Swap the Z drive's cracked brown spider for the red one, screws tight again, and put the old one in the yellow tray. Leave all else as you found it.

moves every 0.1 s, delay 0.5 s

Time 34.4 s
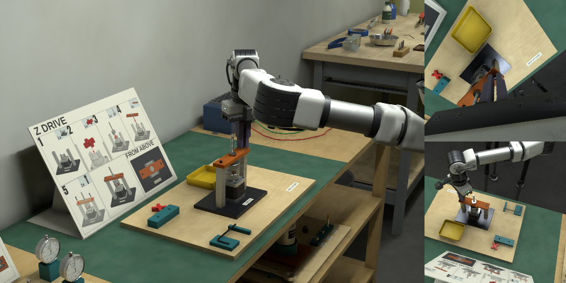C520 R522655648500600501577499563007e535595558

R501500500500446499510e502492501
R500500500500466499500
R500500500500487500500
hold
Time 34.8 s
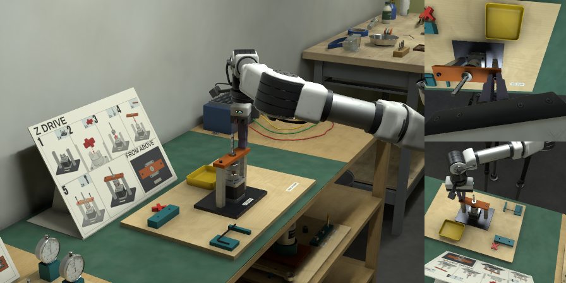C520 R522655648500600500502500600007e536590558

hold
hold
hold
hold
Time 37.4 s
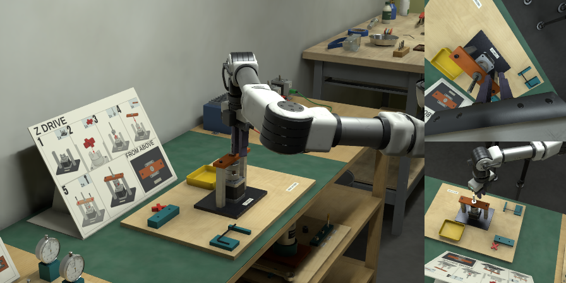C520 R517652624500600500538500407017e537603536

R492502499500532501500
R497500500500512501500
hold
R500500500
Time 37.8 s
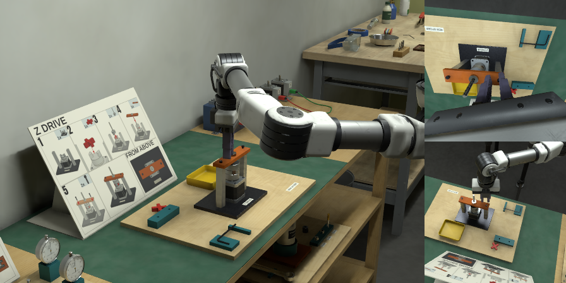C520 R510652622500600500459500409017e537605537

R500501500
R500504500
R500507500
R500507500
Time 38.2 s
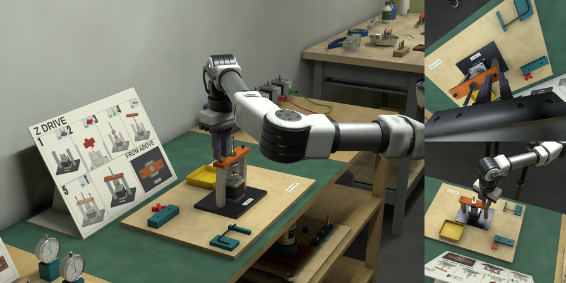C520 R507652622500600500427500431017e537606537

R500506500500500500483
hold
hold
hold
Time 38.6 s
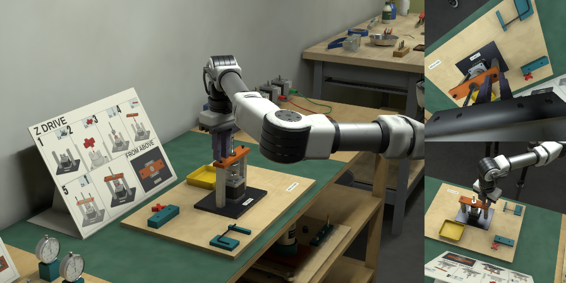C520 R507654622500600500427500431017e537607537

hold
hold
R500500500500496500500
R500500500500475500500
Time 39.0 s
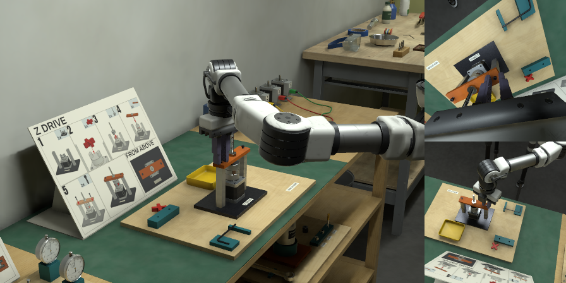C520 R507655622500600500427500431010e537607537

R500500500500453499500
R500500500500442499500e500499500
R500500500500440499500
R500500500500440500500
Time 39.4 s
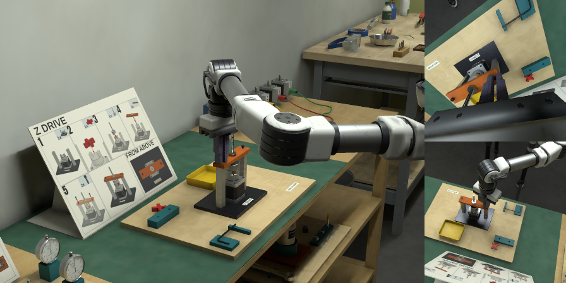C520 R507655622500600500432500427007e537607537

R500500500500440500500
R500500500500440500500
R500500500501440499500
R500500500501441499500
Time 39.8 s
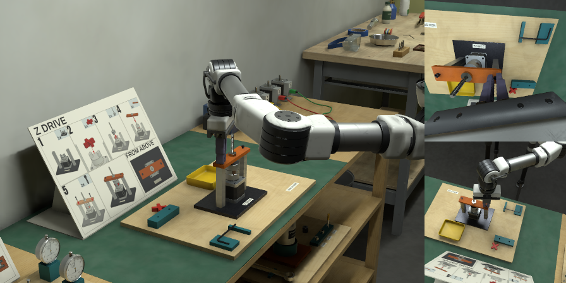C520 R507655622500600500498500400007e537606537

R500500500500441499500e500498501
R500500500500440500500
R500500500500440500500
R500500500500440500500
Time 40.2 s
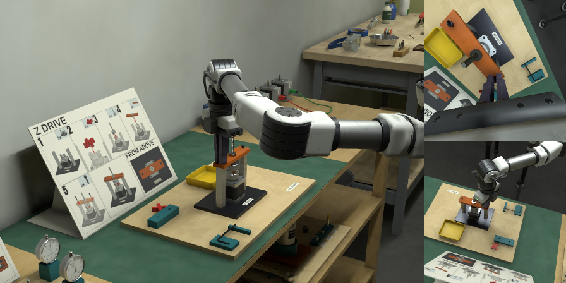C520 R507655622500600500576500436007e537604537

R500500500500440499500
R500500500501440499500
R500500500500440499500
R500500500500440500500
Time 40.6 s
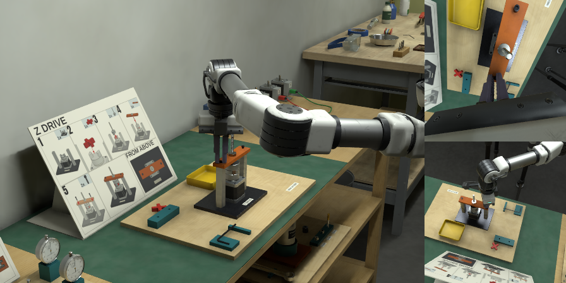C520 R507655622500600500598500518007e537602537

R501500500500440500500e501494500
R501500500500440500500
R501500500500440499500
R501500500501440499500
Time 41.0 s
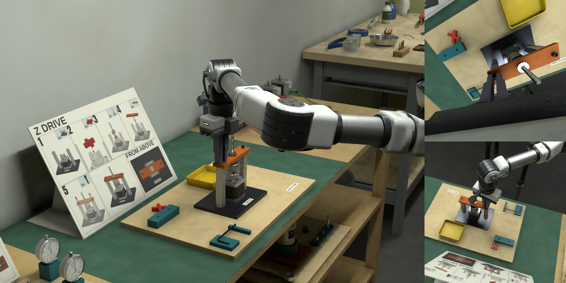C520 R507655622500600500548500588007e537599537

R501500500501440499500
R500500500500440499500e501493502
R500501500500444499510
R500501500500465499509
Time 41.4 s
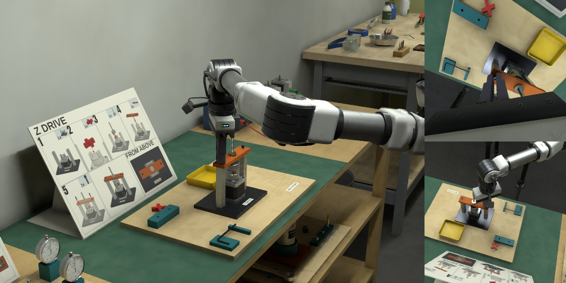C520 R507655622500600500462500593007e538596537

R500501500500487500500
hold
hold
R500500501
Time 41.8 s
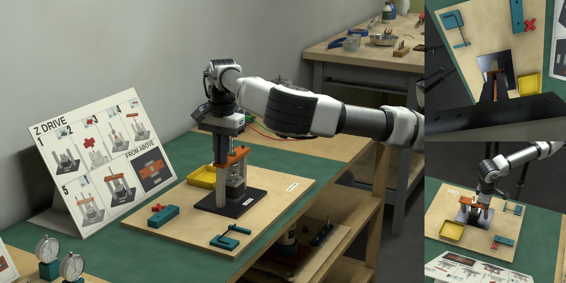C520 R507655622500600500405500531007e539592537

R500499501500504500500
R500499500500525500500
R500500500500548500500
R500501500500559500500
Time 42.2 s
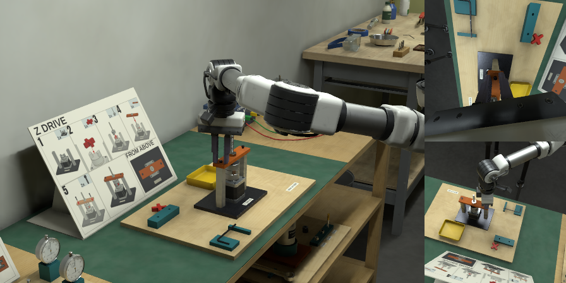C520 R507655622500600500402500520016e539592537

R500500500500560501500
R500500500500560501500
R500500499499561501500
R500500500499561501500
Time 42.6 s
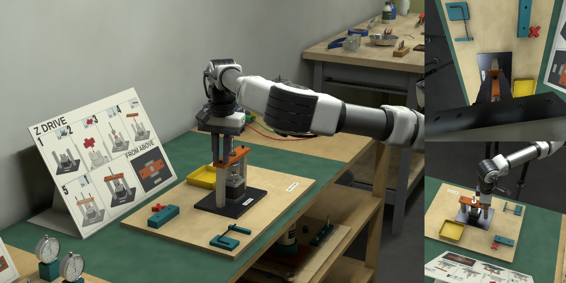C520 R507655622500600500415500553016e539593537

R500500501500561500500e498511500
R500500500500561500500
R500500499500561501500
R500500500500560501500
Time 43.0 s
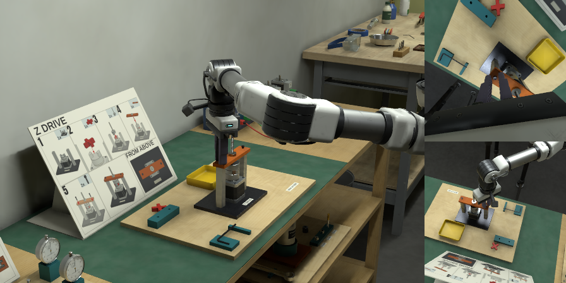C520 R507655622500600499500501600016e538597537

R500500500500560500500
R500500500500561500500
R500500500500561501500
R500500500500561501500
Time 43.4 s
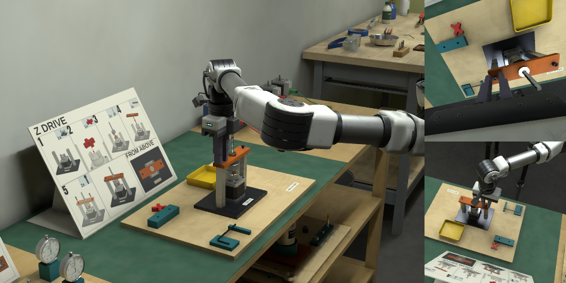C520 R507655622500600500571500571016e537600537

R500500500499560501500
R500500500499560500500
R500500500500561500500e499508501
R500500500500561500500
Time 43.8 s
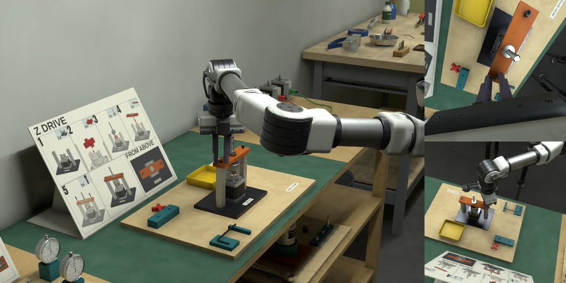C520 R507655622500600500598500478016e537603536

R500500500500561501500
R500500500500561501500
R500500500499560501500
R500500500499560501500
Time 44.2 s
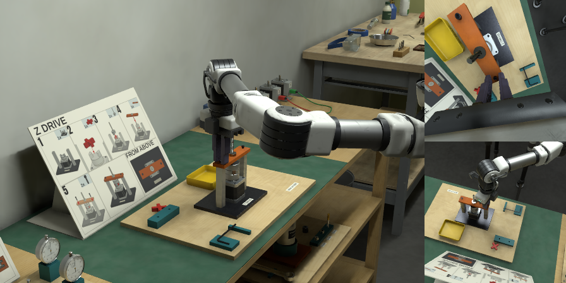C520 R507655622500600500544500410016e537605537

R500500500500557500500
R500500500500536500500
R500500500500513500500
hold
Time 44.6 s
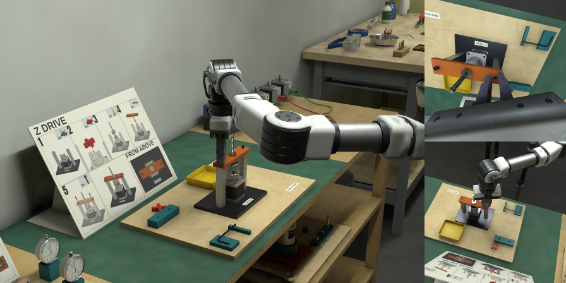C520 R507655622500600500457500409016e537607537

R500500500500500500500
hold
R500500500500500500484
hold
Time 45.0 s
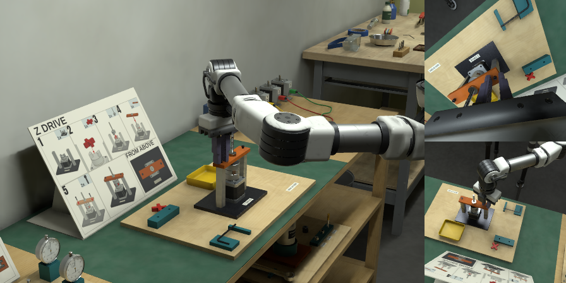C520 R507655622500600500423500436016e536607537

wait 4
R500500500500496500500
R500500500500475500500
R500500500500453500500e500499500
R500500500500442500500
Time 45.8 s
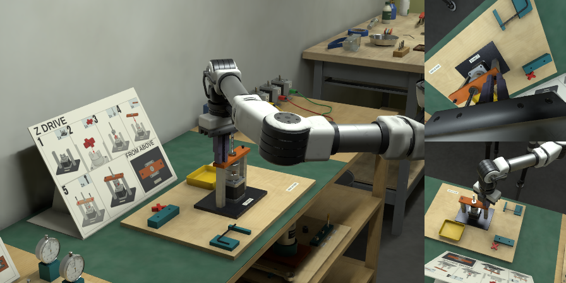C520 R507655622500600500423500436007e536607537

R500500500500440499500
R500500500501439499500
R500500500501439500500
R500500500500439500500e500498500
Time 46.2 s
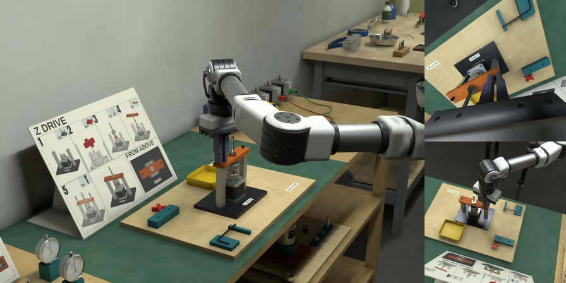C520 R507655622500600500450500413007e536607537

R500500500500439499500
R500500500501440499500
R500500500501440500500
R500500500500439500500
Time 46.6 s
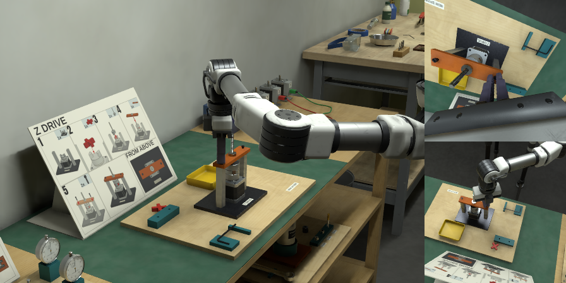C520 R507655622500600500526500403007e537605537

R500500500500439499500
R500500500500440499500
R500500500500440499500
R500500500500439500500e501496499
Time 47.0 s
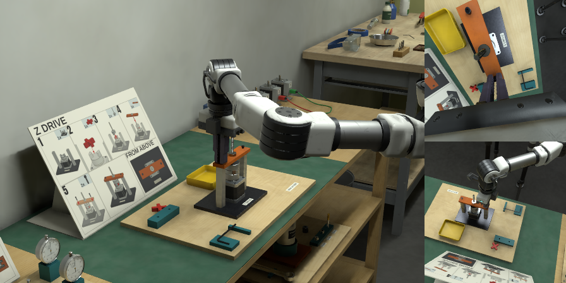C520 R507655622500600500591500459007e537604537

R500500500500439500500
R500500500500439500500
R500500500501439499500
R500500500501440499500
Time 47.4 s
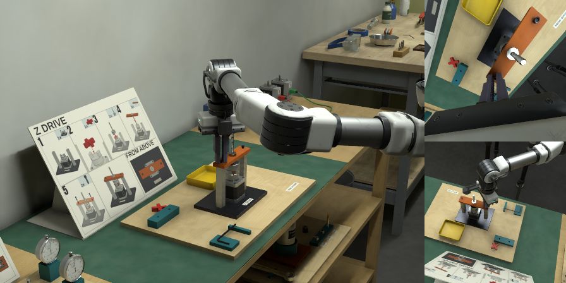C520 R507655622500600500583500556007e537601537

R500500500500440499500
R500500500500439500500
R500501500500439500500e501493501
R500501500500440499500
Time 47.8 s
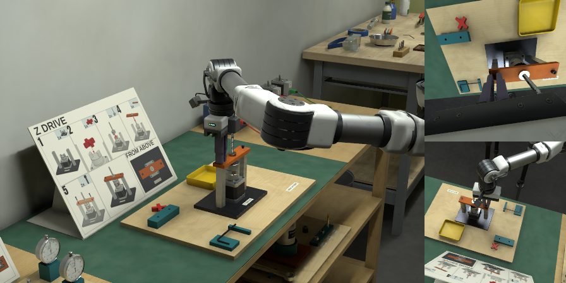C520 R507655622500600499519501598007e538598537

R501501500500444499510
R500501500500464500509
R500501500500486500500
hold
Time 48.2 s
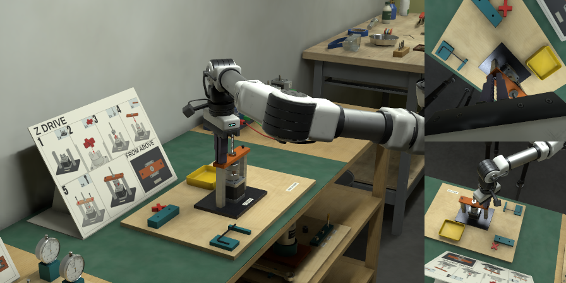C520 R507655622500600500435500576007e538594537

R500500500
hold
R500499500500505500500
R500500500500525500500
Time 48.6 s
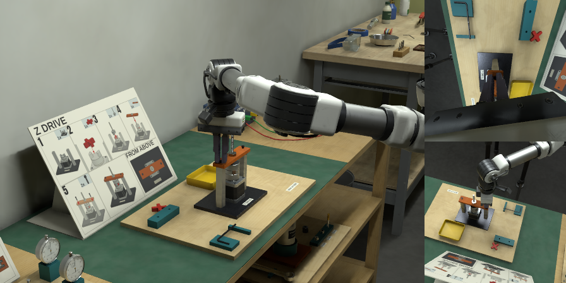C520 R507655622500600500402500521008e539592537

R500500500500547500500
R500500500499558501500
R500500500499561501500
R500500500500561500500e498512499
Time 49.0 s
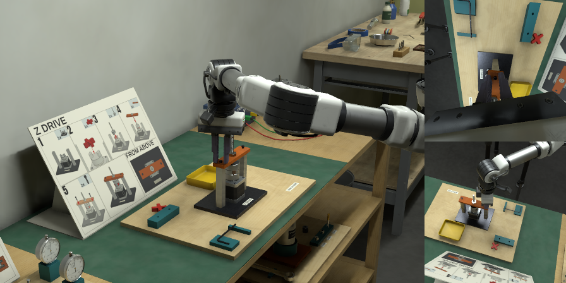C520 R507655622500600500402500522016e539592537

R500500500500561500500
R500500500500561501500
R500500500500561501500
R500500500500560501500
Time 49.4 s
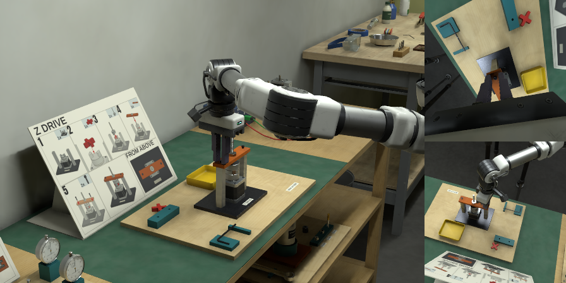C520 R507655622500600500447500585016e538595537

R500500500500560500500
R500500500499561500500
R500500500500561501500
R500500500500561501500
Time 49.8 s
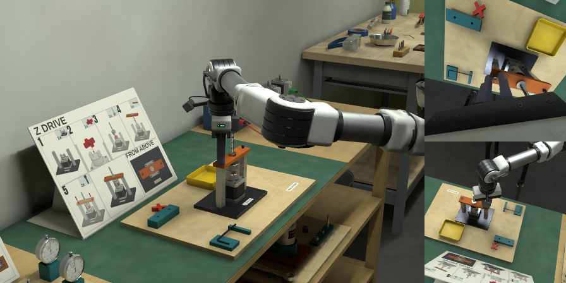C520 R507655622500600500534500594016e538599537

R500500500500561501500
R500500501500561500500e499509500
R500500500499560500500
R500501500499560501500
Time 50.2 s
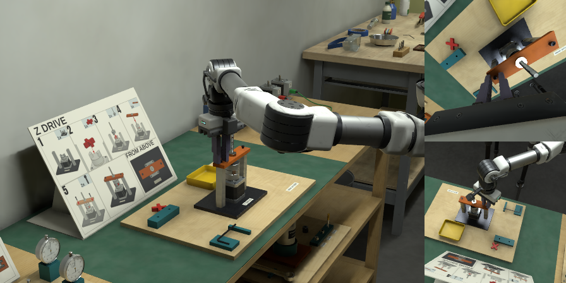C520 R507655622500600500594500533016e537602537

R500500500500561501500
R500500500500561500500
R499500500499560500500
R500500500499560501500
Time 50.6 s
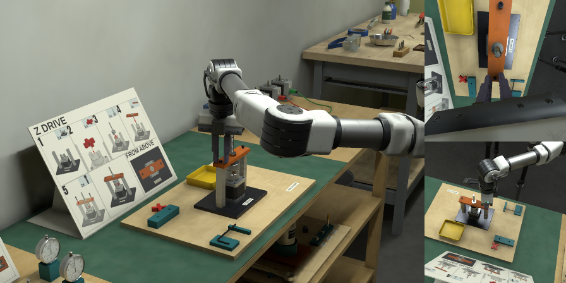C520 R507655622500600500585500447016e537605537

R500500500500561501500
R500500499500561500500
R500500500500557500500
R500500500500536500500
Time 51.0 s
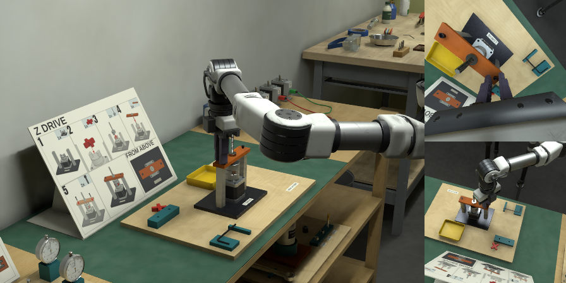C520 R507655622500600500522500402016e537606537

hold
R500500500500502501500
hold
hold
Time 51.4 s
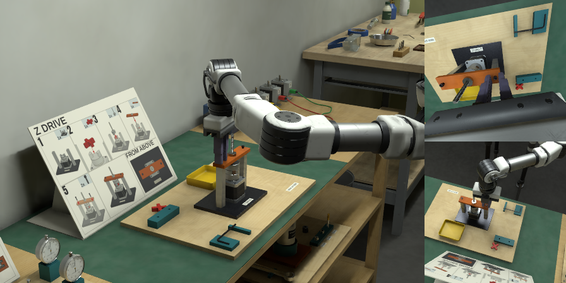C520 R507655622500600500438500421016e536607537

R500500500500500500484
hold
hold
hold
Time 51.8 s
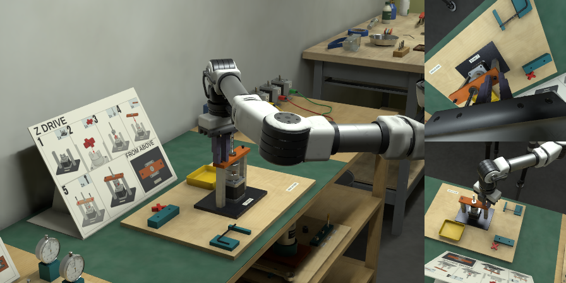C520 R507655622500600500423500437016e536607537

hold
hold
R500500500500495500500
R500500500500475499500e500501500
R500500500500453499500
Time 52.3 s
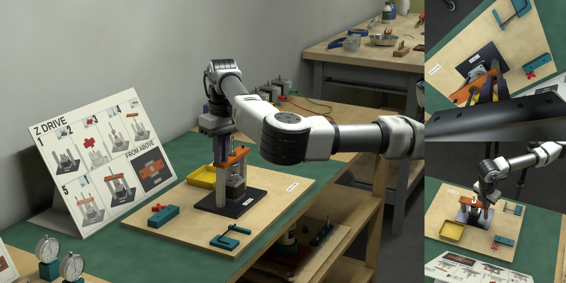C520 R507655622500600500423500437007e537607537

R500500500500442499500
R500500500500439499500
R500500500500439499500e500499500
R500500500500439500500
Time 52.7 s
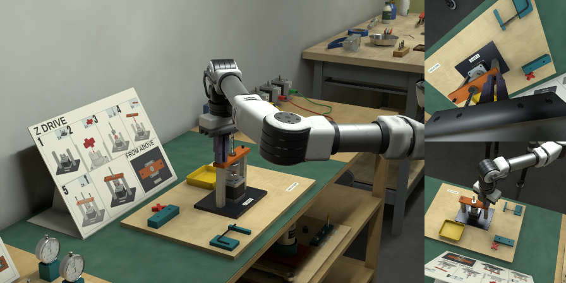C520 R507655622500600500433500426007e536607537

R500500500500440500500
R500500500501440500500
R500500500501439500500
R500500500500439499500
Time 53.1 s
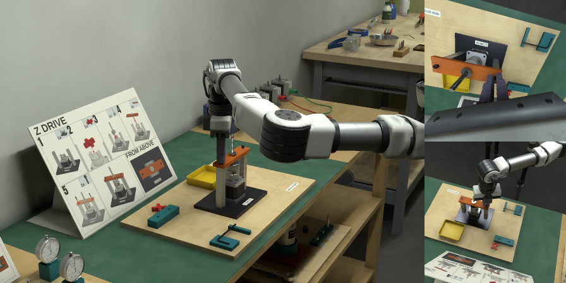C520 R507655622500600500515500401007e537606537

R500500500500439499500
R500500500500439499500e501498498
R500500500500440500500
R500500500500440500500
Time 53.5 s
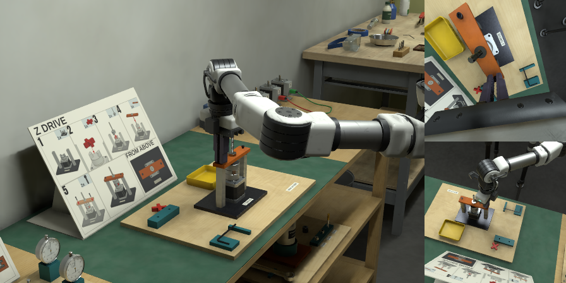C520 R507655622500600500586500449007e537604537

R500500500500439500500
R500500500501439499500
R500500500501439499500
R500500500500439499500
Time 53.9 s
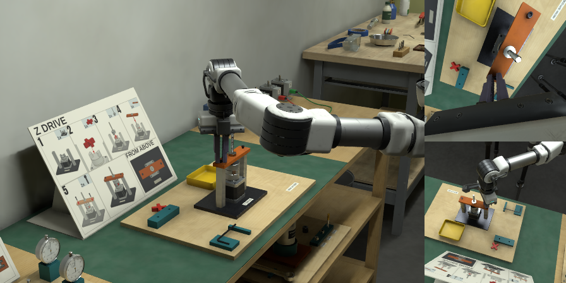C520 R507655622500600499589500546007e537602537

R501500500500440500500
R501500500500440500500e501494500
R501500500500439499500
R501500500500439499500
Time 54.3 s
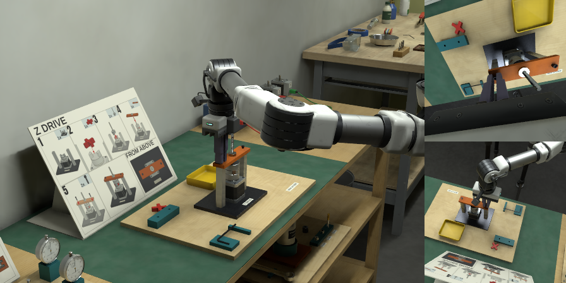C520 R507655622500600500530500595007e538599537

R501500500500439499500
R500500500500444499510
R500500500500465499509
R500500500500487500500
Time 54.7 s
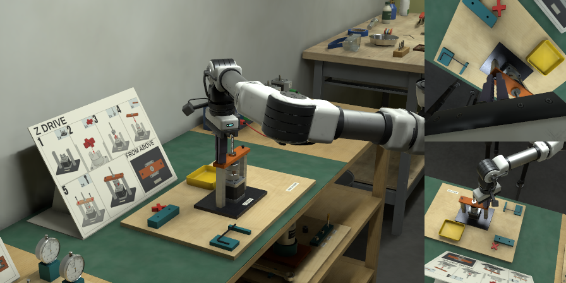C520 R507655622500600500444500583007e538596537

hold
R500500500500504500500
R500500500500525500500
R500500500500547500500
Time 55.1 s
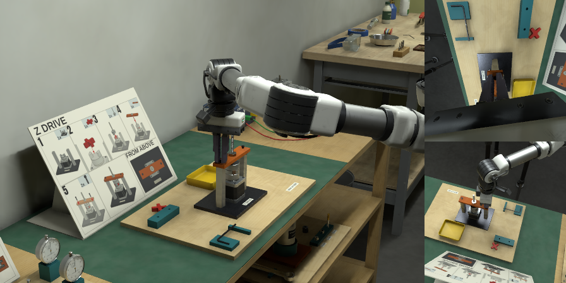C520 R507655622500600500403500523017e539592537

R500500500500558500500e498512498
R500500500500561501500
R500501500500561501500
R500500500499561501500
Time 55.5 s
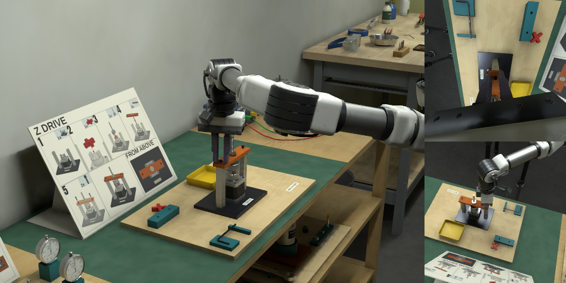C520 R507655622500600500407500536016e539592537

R500500500499561501500
R500500500500560500500
R500500500500560500500
R500500500500561501500e499511498
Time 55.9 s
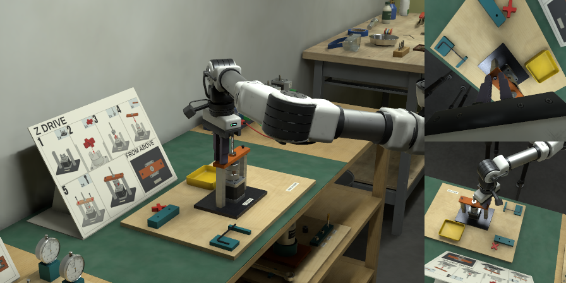C520 R507655622500600500467500595016e538597537

R500500500500561501500
R500500500500561500500
R500500500500561500500
R500500500500560501500
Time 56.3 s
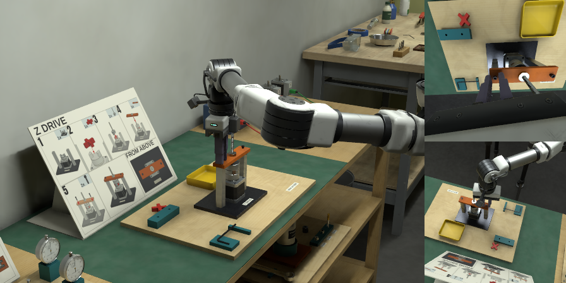C520 R507655622500600500553500585016e537600537

R500500500500560501500
R500500500499561501500
R500500500499561501500
R500500500500561500500
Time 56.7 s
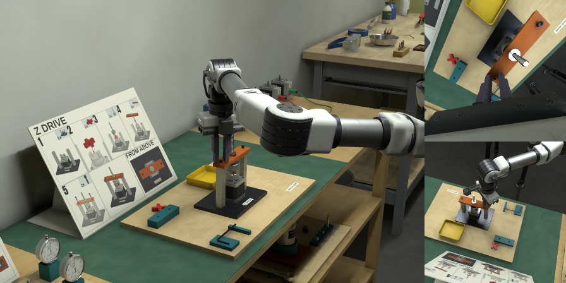C520 R507655622500600500599500511016e537603537

R500500500500560500500
R500500500500560501500
R500500500499561501500
R500500500499561501500e499505502
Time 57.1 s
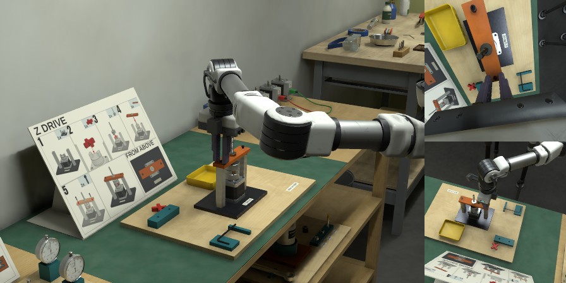C520 R507655622500600500571500429016e537605537

R500500500499561500500
R500500500500557500500
R500500500500536500500
hold
